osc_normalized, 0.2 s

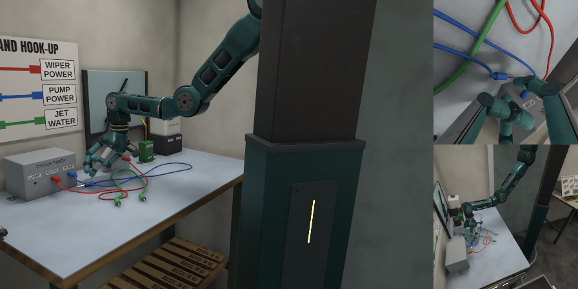R 350 448 45, -27 58 -77, -33 69 64, 32, tips 0 30 106, 19 11 152, -19 11 153. Base. Camera -666 398 391, 91 -33 -24, -33 -94 5

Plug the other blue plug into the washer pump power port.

[0.004, -0.006, -0.089, 0.000, 0.000, 0.026, 0.57, 0.000, 0.000, 0.000, 0.000, 0.000, 0.000, 0.000, 0.000, 0.000, 0.000, 0.000, 0.000]
